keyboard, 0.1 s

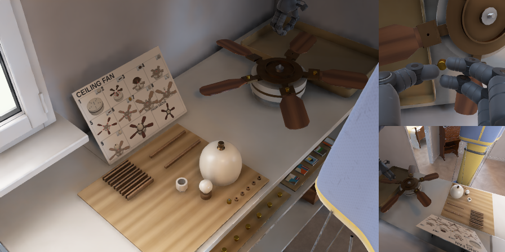R 380 976 1699, -7 100 -3, -78 -8 -63, 4, tips 0 -15 160, 15 15 161, -15 7 158. Base. Camera 1996, -2 66 75, 100 3 0

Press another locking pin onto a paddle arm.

> d25 r7 i2 q6 l1 x4
